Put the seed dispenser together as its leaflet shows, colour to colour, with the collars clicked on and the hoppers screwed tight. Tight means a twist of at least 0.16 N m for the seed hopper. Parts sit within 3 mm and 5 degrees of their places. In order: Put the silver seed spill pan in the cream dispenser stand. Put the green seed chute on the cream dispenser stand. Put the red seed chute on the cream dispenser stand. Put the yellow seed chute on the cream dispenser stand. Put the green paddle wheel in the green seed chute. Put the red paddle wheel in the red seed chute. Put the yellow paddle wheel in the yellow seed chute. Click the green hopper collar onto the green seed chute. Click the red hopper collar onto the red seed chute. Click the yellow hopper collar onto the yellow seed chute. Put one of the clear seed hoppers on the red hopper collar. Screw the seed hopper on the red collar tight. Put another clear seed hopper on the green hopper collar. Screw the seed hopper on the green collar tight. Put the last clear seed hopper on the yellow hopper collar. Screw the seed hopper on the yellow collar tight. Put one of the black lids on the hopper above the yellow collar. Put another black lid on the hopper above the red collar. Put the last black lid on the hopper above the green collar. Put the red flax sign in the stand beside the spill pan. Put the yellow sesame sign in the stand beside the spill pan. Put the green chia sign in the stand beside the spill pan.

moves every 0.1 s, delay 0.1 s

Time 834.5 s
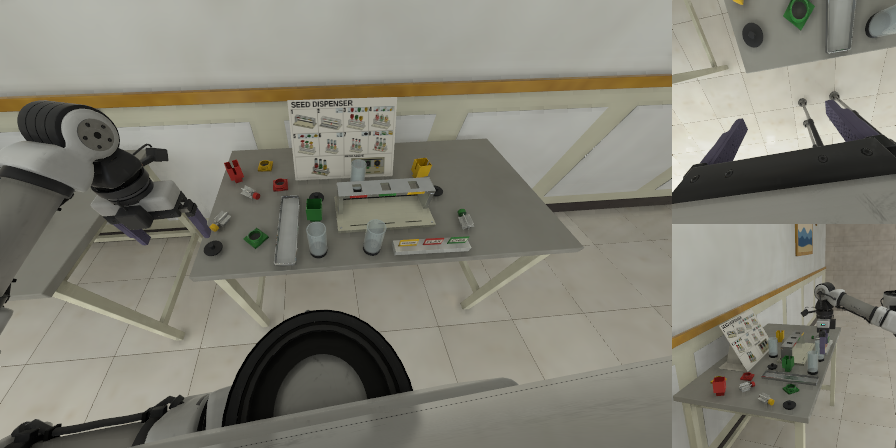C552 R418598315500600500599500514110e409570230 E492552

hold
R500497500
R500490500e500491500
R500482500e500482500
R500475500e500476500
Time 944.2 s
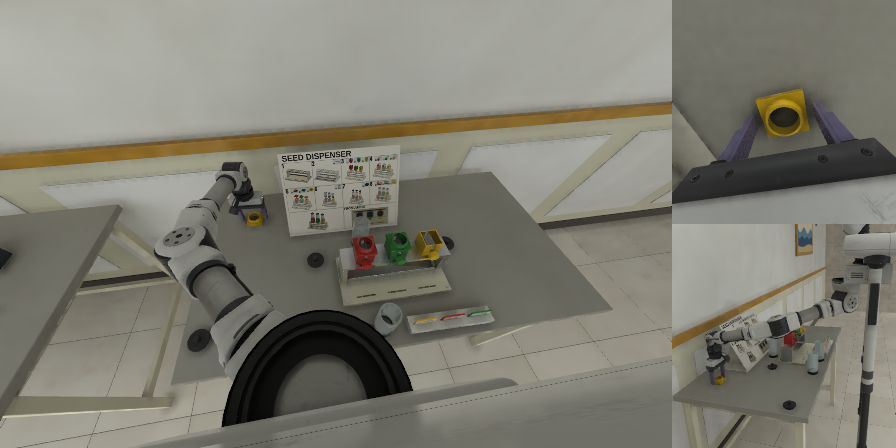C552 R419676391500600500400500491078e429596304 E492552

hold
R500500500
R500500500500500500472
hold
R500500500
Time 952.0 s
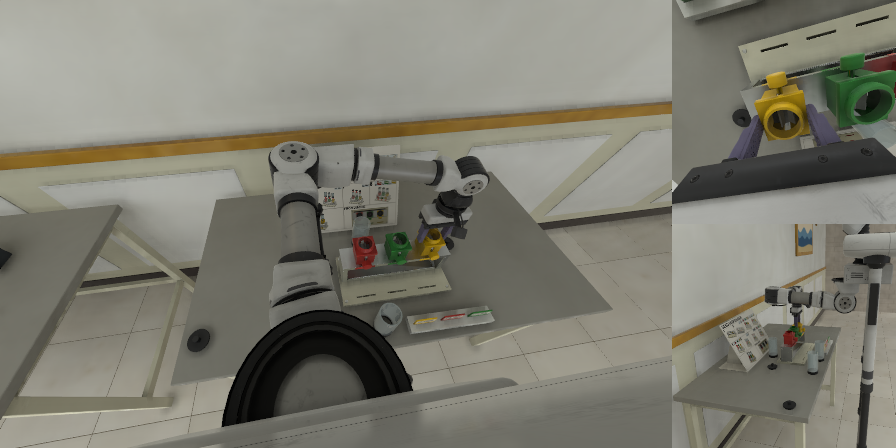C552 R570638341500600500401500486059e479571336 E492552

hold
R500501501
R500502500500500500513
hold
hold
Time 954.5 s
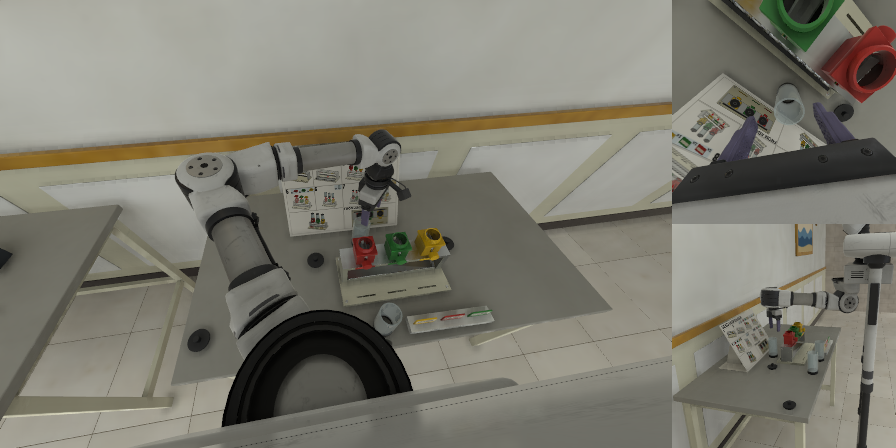C552 R525637363500600500452500413078e445569321 E492552

R496514502500492500500
R499505501501497500500
hold
hold
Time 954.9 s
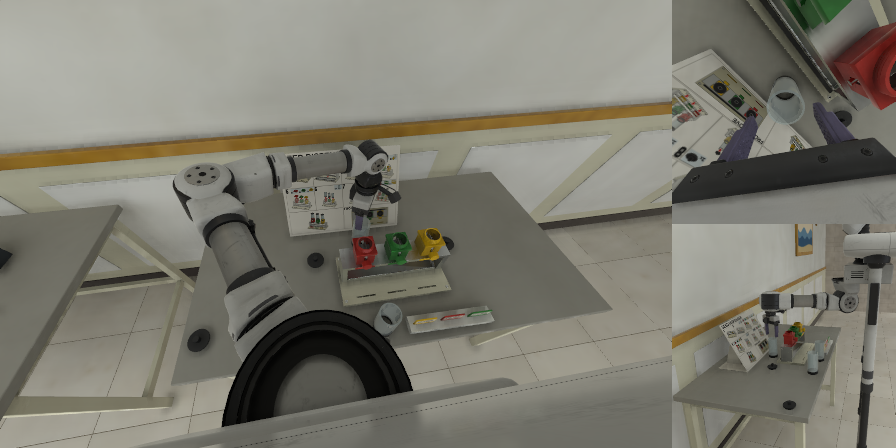C552 R522643365500600500464500407078e444572320 E492552

R500513498
R500527497
R500535497
R501533499
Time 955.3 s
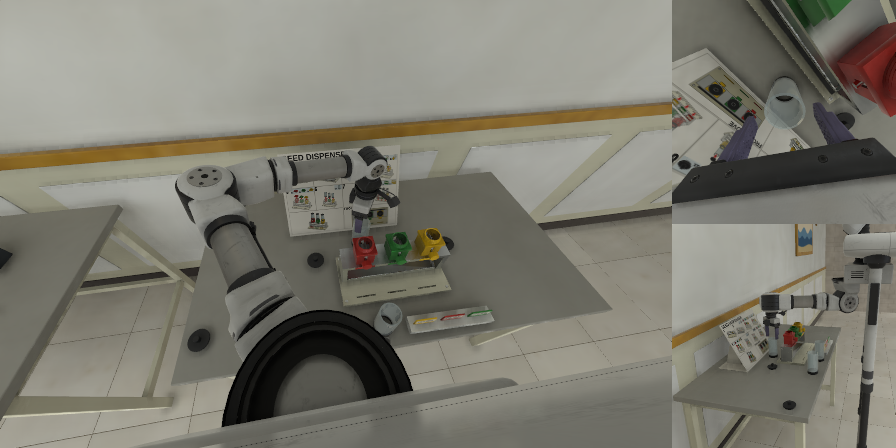C552 R521648364500600500464500407078e444574320 E492552

R500523500
R500512500
hold
R500501500
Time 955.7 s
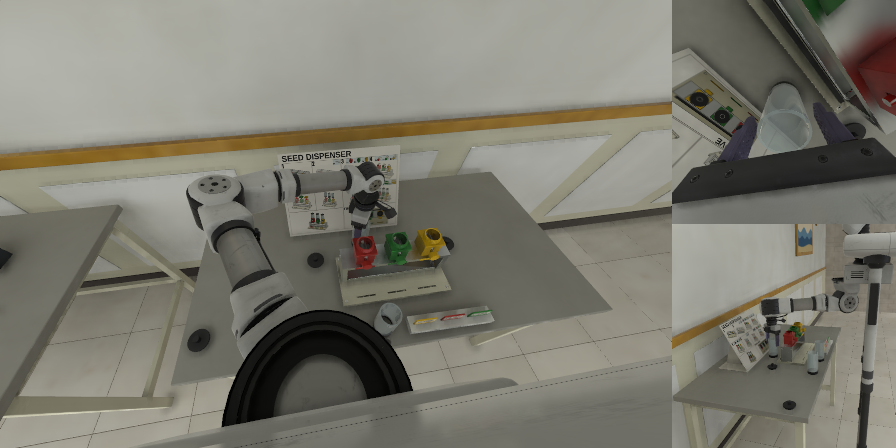C552 R522658364500600500464500407078e444579321 E492552

hold
R500500500500500500470
hold
hold
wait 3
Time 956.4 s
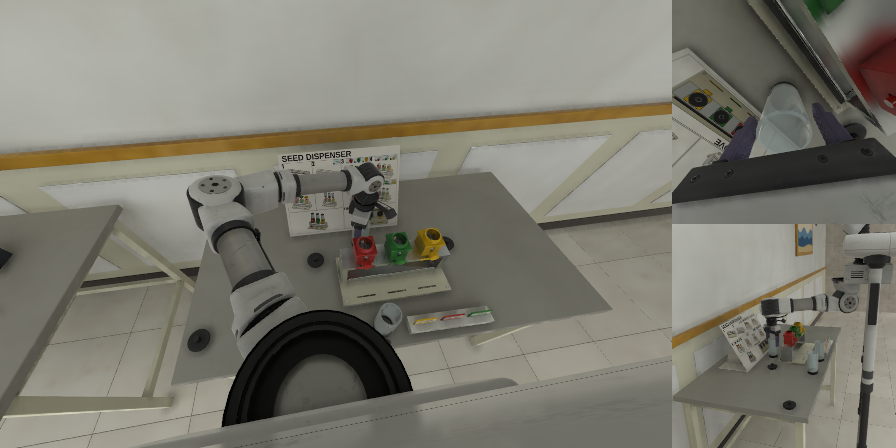C552 R522659364500600500464500407068e444579321 E492552

hold
hold
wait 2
R498489500500497500500
R494476500500494500500
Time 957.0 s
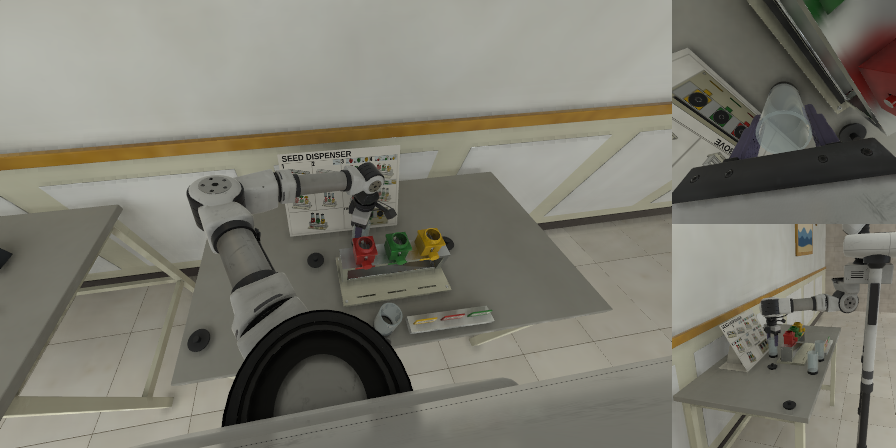C552 R521658364500600500464500407057e444579321 E492552

R481465502500489500500
R469461502499486500500e477482481
R458463502499484500500e472484475
R454467502500483500500
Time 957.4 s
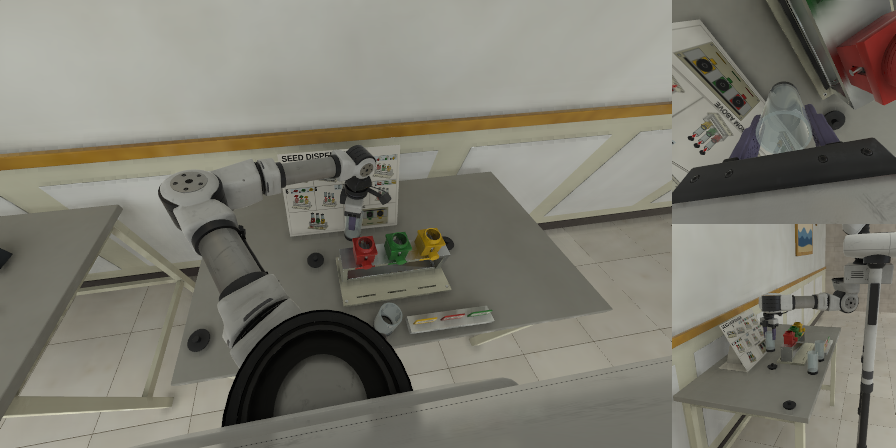C552 R512644364500600500480500402057e439572316 E492552

R451471503500483500500
R450474503500483500500
R449475503500483500500
R448477503500483500500
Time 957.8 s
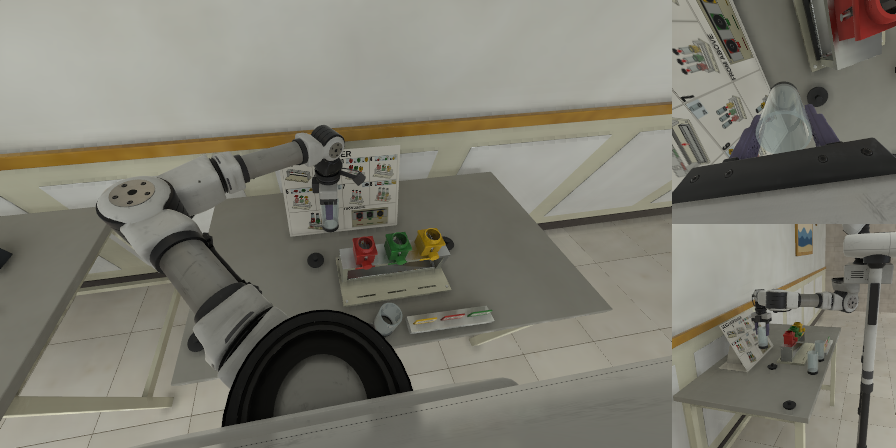C552 R492633365500600500504500400057e428566304 E492552

R447477503499483500500
R447478503499483500500
R447479503500483501500
R447480503500483501500
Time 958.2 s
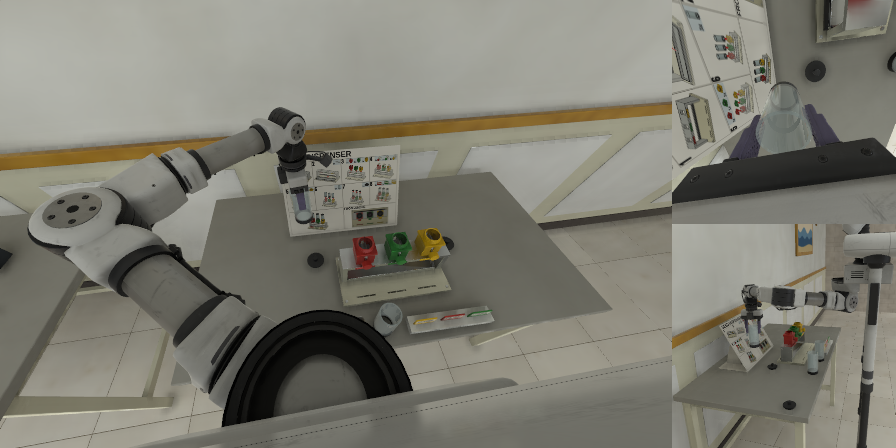C552 R471623367501600500528499404057e421561293 E492552

R447480503500483500500e491494480
R447480503500483500500e492495481
R447480503500483500500e494494484
R447479503500484501500
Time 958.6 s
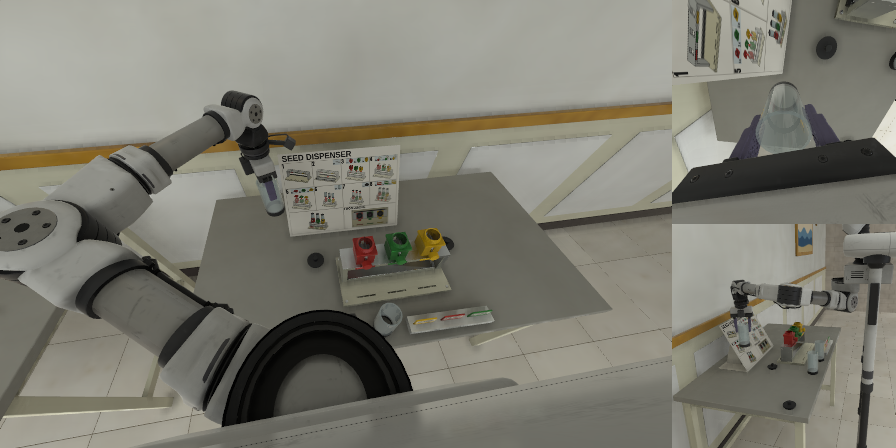C552 R449615368501600500550499414057e417558284 E492552

R447479503500484501500
R447480503500483500500
R447479503500483500500
R449480503500484500500
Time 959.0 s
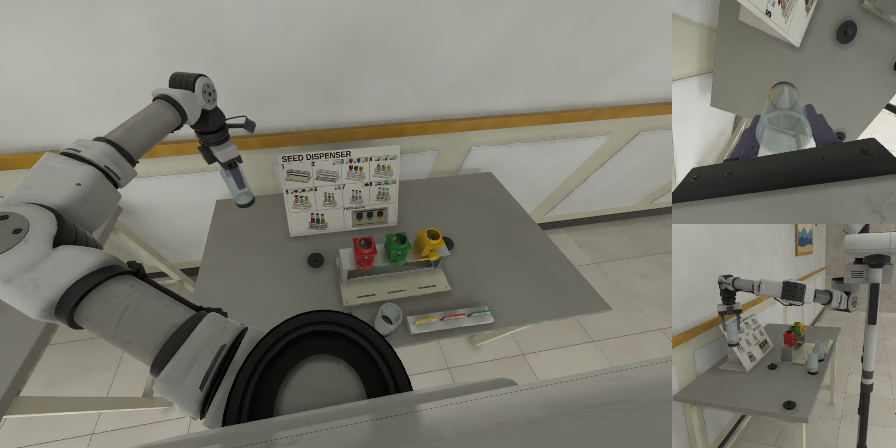C552 R427607369501600500570499428057e416555280 E492552

R459483502500487501500
R472487501500490501500
R486493501
hold
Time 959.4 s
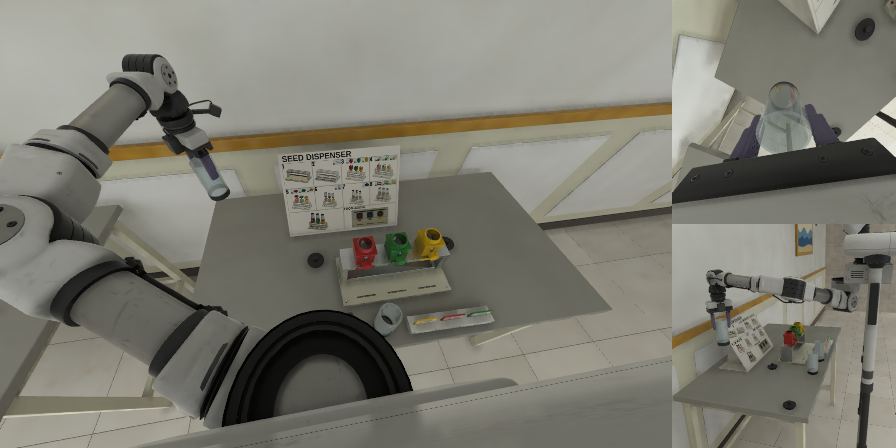C552 R412600370501600500581500441057e417552280 E492552

hold
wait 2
B499498500
B498495500
B496491500
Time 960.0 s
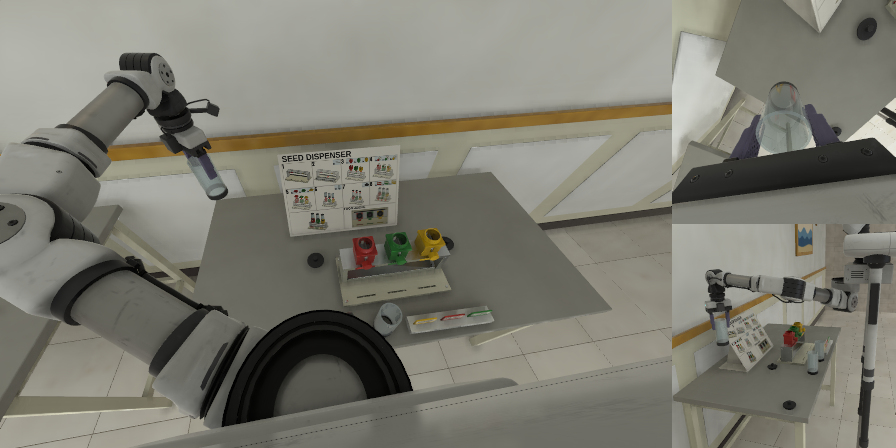C552 R411600370500600500581500441057e417552280 E492552

B494488500
B493484500
B491480500
B490477500
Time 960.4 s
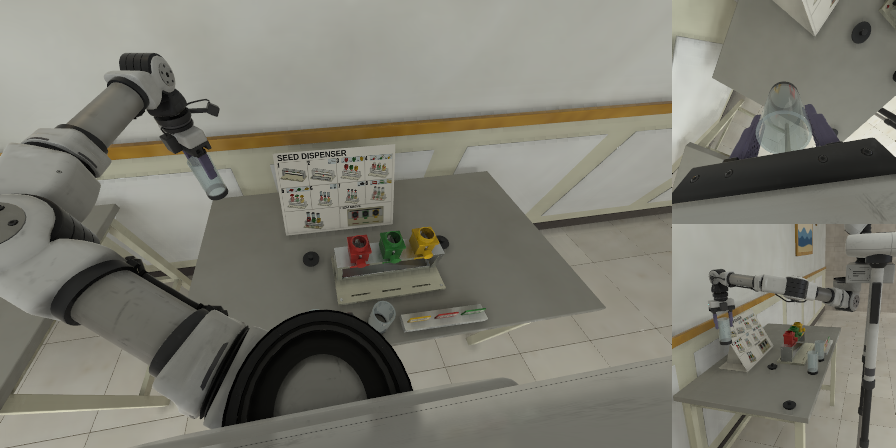C552 R411600370500600500581500441057e417552280 E492552

B488474500
B487471500
B485468501
B484465501
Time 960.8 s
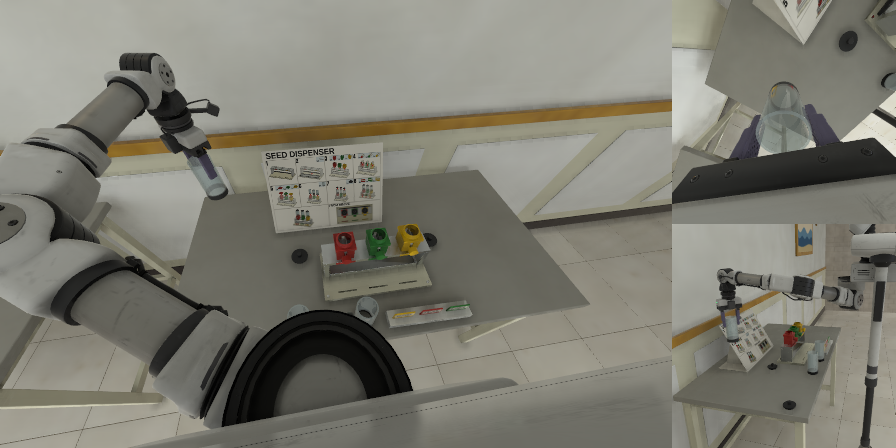C552 R412600370500600500581500441057e417552280 E492552

B483463500
B482461500
B482459500
B481456501
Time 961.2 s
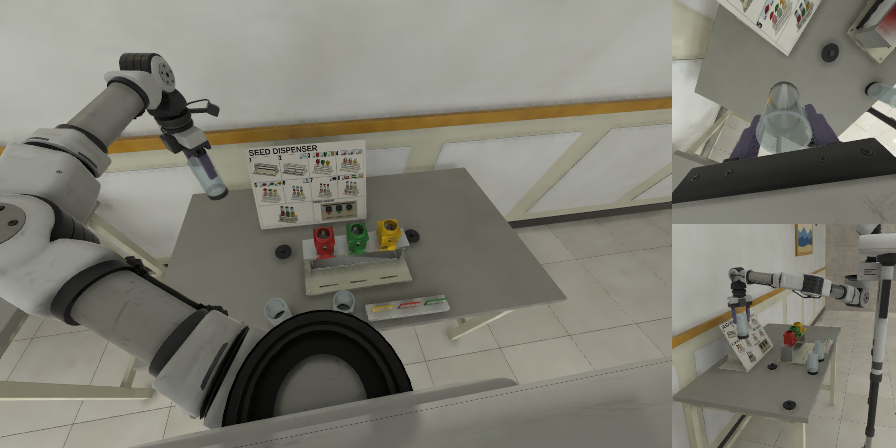C552 R411600370500600500581500441057e417552280 E492552

B480455500
B479454500
B479454500
B478453501
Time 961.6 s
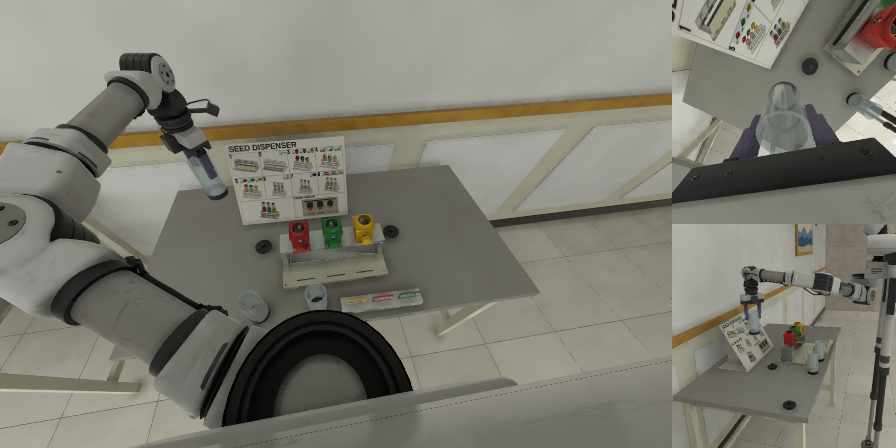C552 R411600370500600500581500441057e417552280 E492552

B478452501
B478452500
B479452500
B479453500
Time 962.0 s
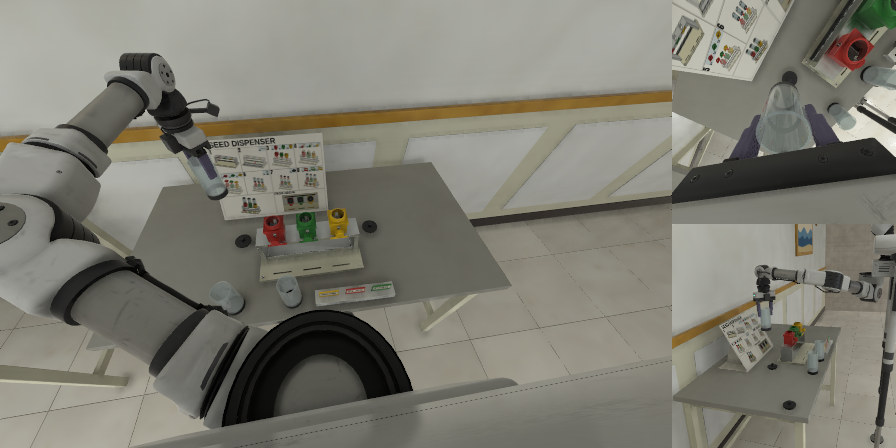C552 R411600370500600500581500441057e417552280 E492552

B480454501
B480456500
B480457500
B481458500
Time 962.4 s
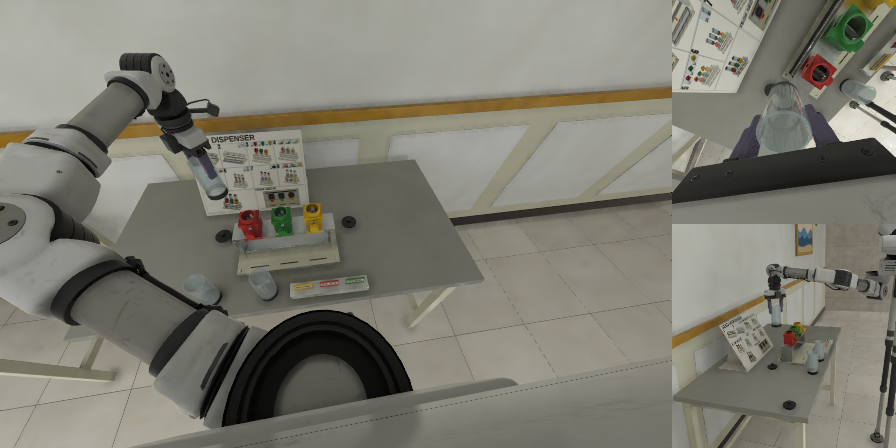C552 R411600370500600500581500441057e417552280 E492552

B482460501
B483462500
B484465500
B485468500
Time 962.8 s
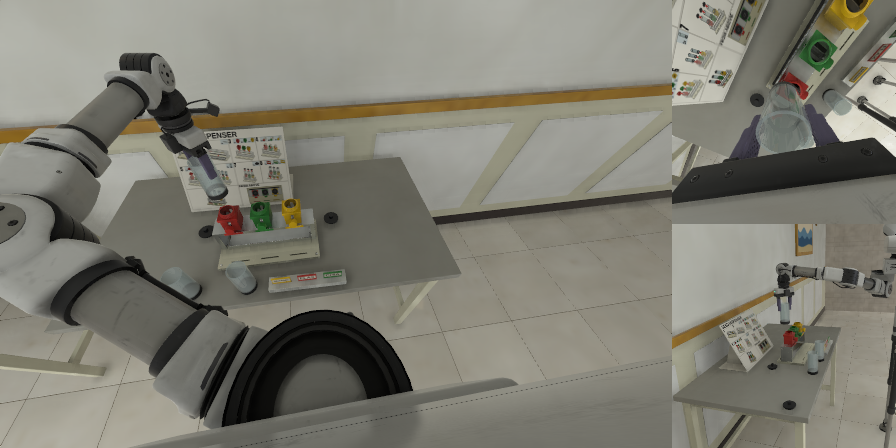C552 R411600370500600500581500441057e417552280 E492552

B487471501
B488473500
B490476500
B491480500
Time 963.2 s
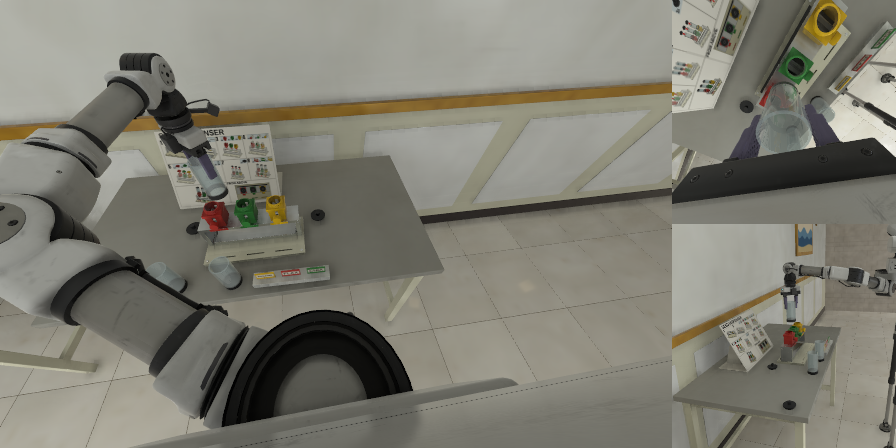C552 R411600370500600500581500441057e417552280 E492552

B492484500
B494487500
B496491500
B498495500
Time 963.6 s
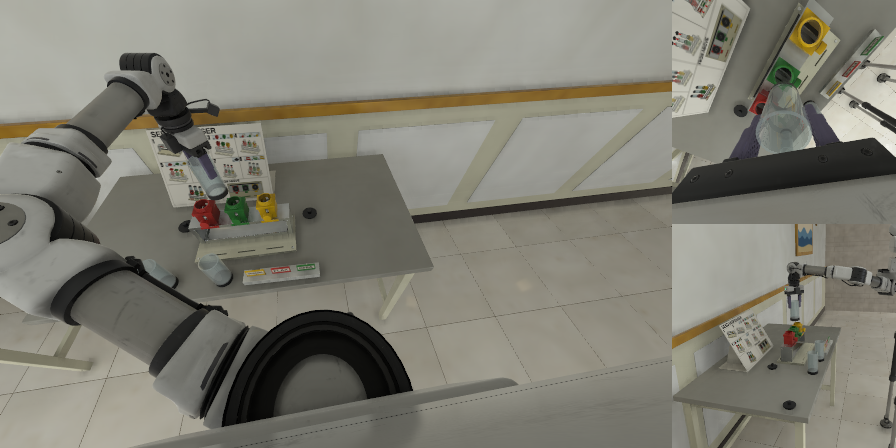C552 R411600370500600500581500441057e417552280 E492552

hold
hold
hold
hold
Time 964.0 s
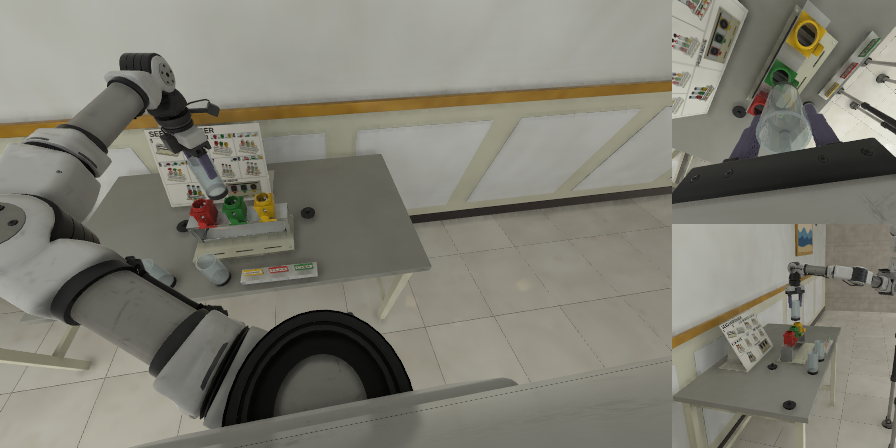C552 R411600370500600500581500441057e417552280 E492552

hold
E512497
E538491
E572483
E601476
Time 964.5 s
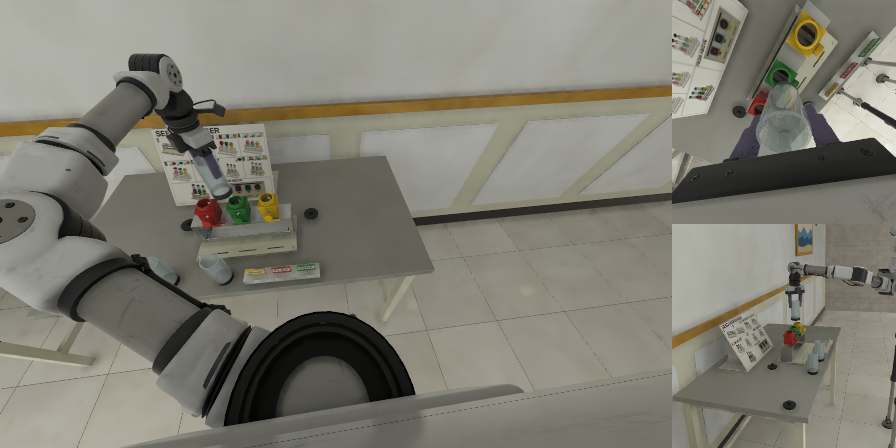C552 R417600374500600500578500438057e419552283 E494552

E614472
E607474
E579481
hold
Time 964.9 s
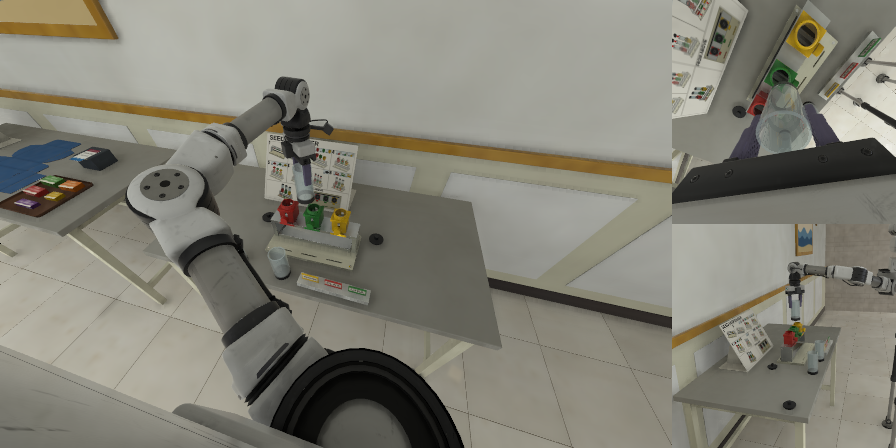C546 R484602394500600500546500411057e448554311 E518546

hold
hold
hold
hold
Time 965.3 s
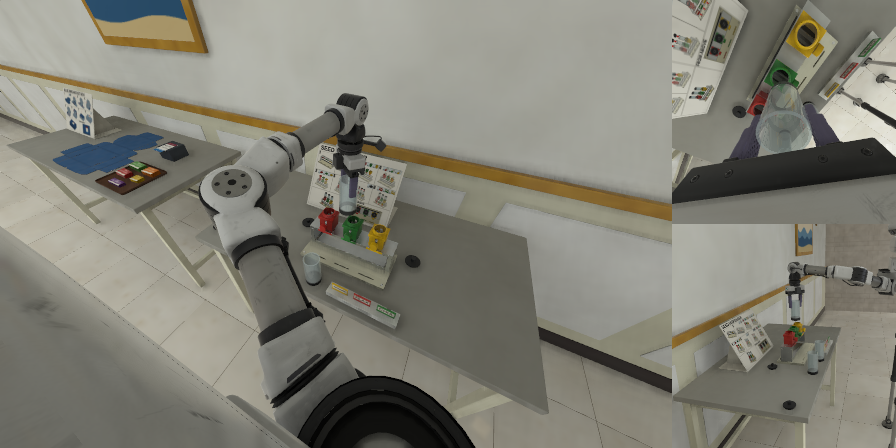C544 R510603394500600500531500405057e462555317 E527544

hold
hold
R492500506500497500500
R484500513500494500500
R475501520500491500500
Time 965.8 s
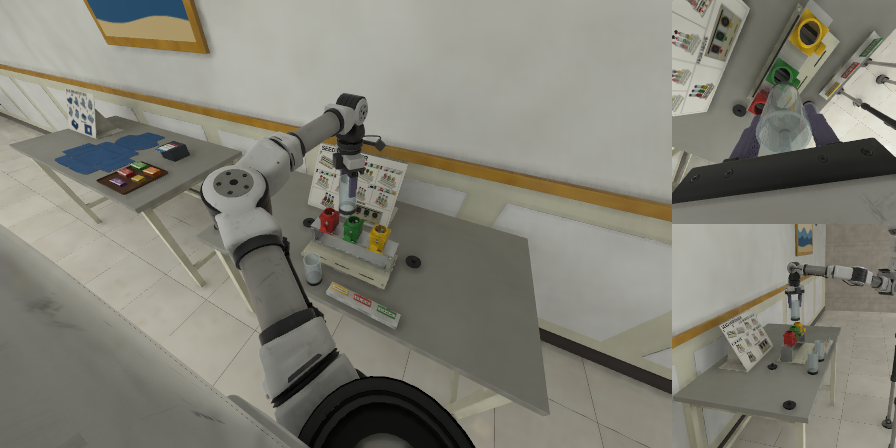C544 R508603395500600500534500406057e462555318 E527544

R470501524500490500500
R469508525501489500500
R473515522501489500500
R483519514501491501500
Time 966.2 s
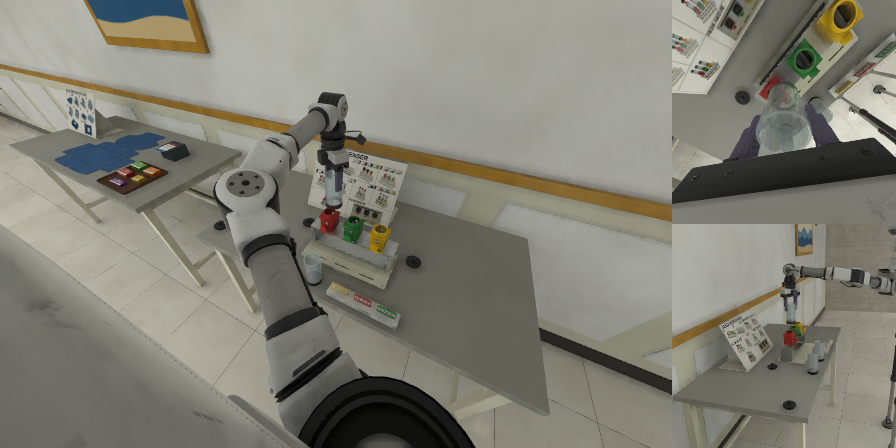C544 R497605405501600500547500412057e465557320 E527544

R493518506500494501500
R499511501
R500504500
hold
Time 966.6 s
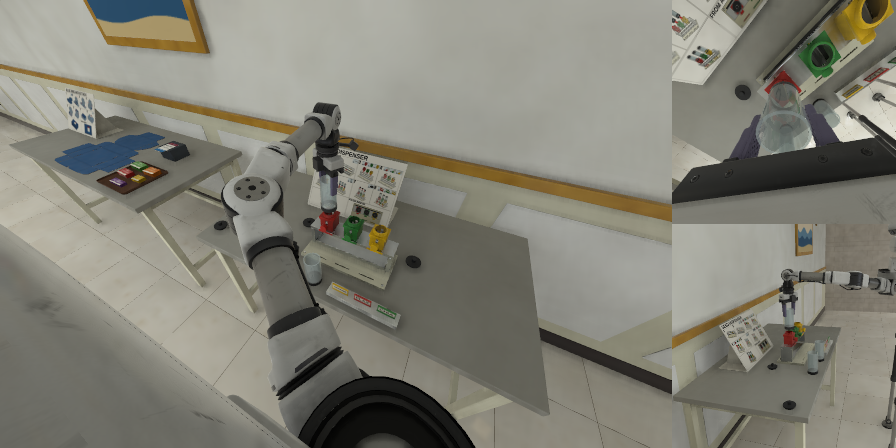C544 R494611407500600500553500415057e466561321 E527544

hold
R500501500
R501503501
R502504502
R502505502
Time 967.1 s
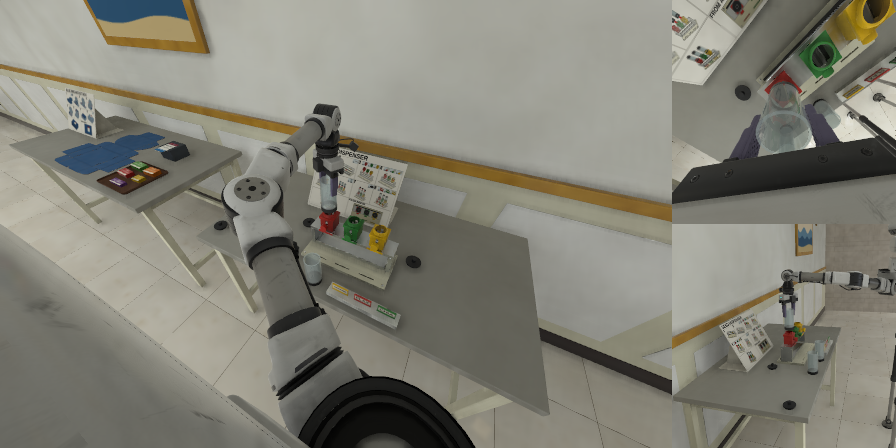C544 R494612407500600500553500415057e466561321 E527544

R501505501
R500506500
R500506499
R499506499
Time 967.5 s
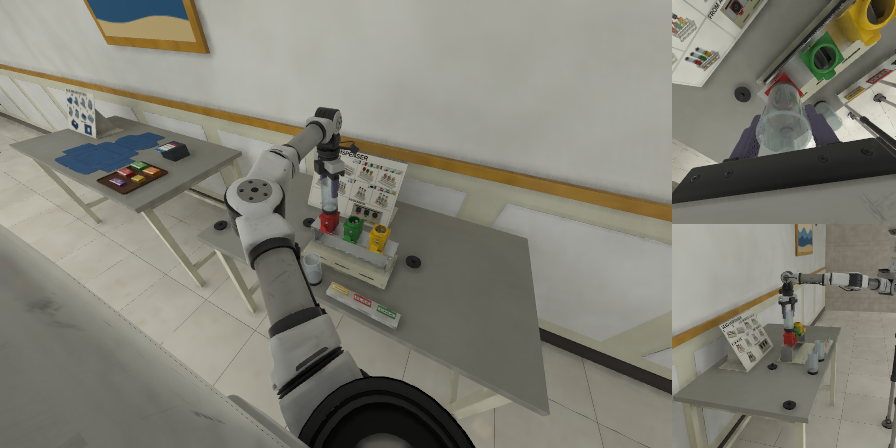C544 R494615408500600500553500415057e466562322 E527544

R500505500
R500505500
R501505500
R500506500
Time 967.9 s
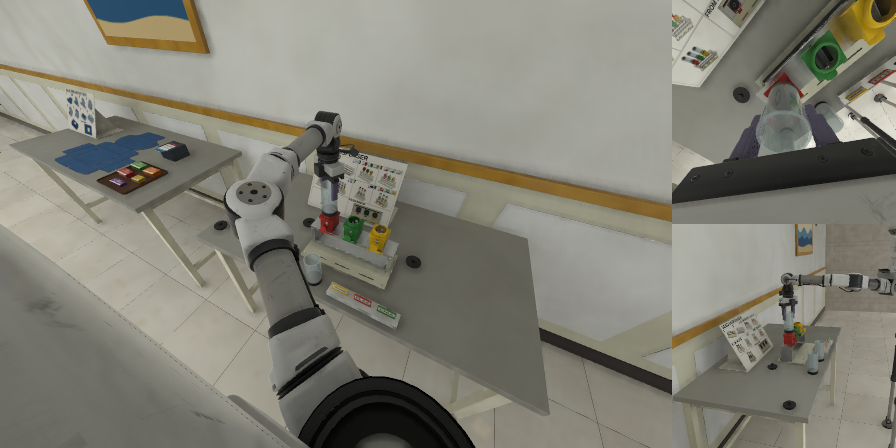C544 R494617408500600500553500415057e465563322 E527544

R500506500
hold
R500500500
hold
